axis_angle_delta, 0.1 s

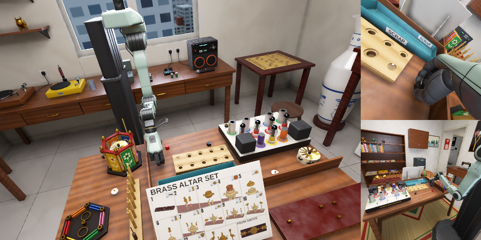R 155 -524 35, 1 0 -100, 13 -99 0, 19, tips 20 39 148, 31 76 150, 7 77 149, -13 48 75. Base. Camera 312 -1303 818, -2 83 -56, 99 -5 -10

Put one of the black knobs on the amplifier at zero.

position: 2.8 1.0 2.3; rotation: 0.37 0.60 -0.71 0.3; gripper: 0.4; thumb: 0.1 1.5 -0.4; index: -0.1 -0.8 -0.2; middle: 0.0 -0.8 -0.3; ring: 0.0 0.0 -0.3
base: 0.0 0.0 0.0
